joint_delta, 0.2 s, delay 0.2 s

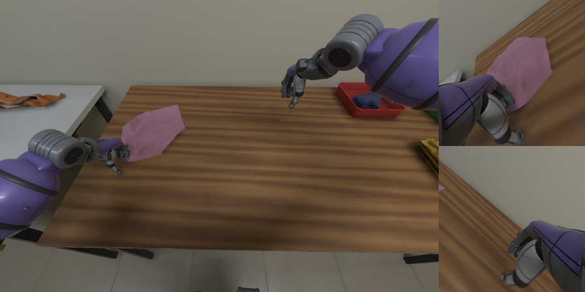R joints 110 52 -83 97 62 -63 43, 610 -216 183, 0 0 -100, 99 12 0, 35, tips 15 22 124, 21 72 125, 4 72 125, -13 73 122. L joints 33 52 -13 109 37 -66 26, 484 332 17, -5 0 -100, -100 -3 5, 50, tips 14 -15 124, 21 -80 125, 3 -80 125, -13 -80 122. Torso joints 412. Base. Head 0 52. Camera 168 0 506, 62 0 -78, 0 -100 0

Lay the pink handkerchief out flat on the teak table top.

R501501500503499499502501t500500500i500500500m500500500r500499500 L490504503506502499503499t500500500i500501500m501500501r500500500 B498500500 E500500
